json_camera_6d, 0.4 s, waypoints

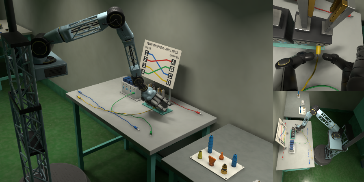R 149 114 2302, 51 71 49, 62 9 -78, 22, tips 0 -24 158, 30 121 160, 0 21 160, -30 121 160. Base. Camera 1116, 0 -91 -41
{"arm": {"position": [0.149, 0.114, 2.302], "rotation": [0.592, -0.702, 0.396, 0.623, 0.086, -0.778], "gripper": 0.022, "thumb": [0.000, -0.024, 0.158], "index": [0.030, 0.121, 0.160], "middle": [0.000, 0.021, 0.160], "ring": [-0.030, 0.121, 0.160]}, "base": [0.000, 0.000, 0.000]}

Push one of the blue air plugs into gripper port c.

{"arm": {"position": [0.125, 0.105, 2.276], "rotation": [0.652, -0.684, 0.327, 0.539, 0.114, -0.835], "gripper": 0.032, "thumb": [0.000, -0.029, 0.158], "index": [0.030, 0.124, 0.158], "middle": [0.000, 0.026, 0.160], "ring": [-0.030, 0.125, 0.157]}, "base": [0.001, 0.000, 0.000]}
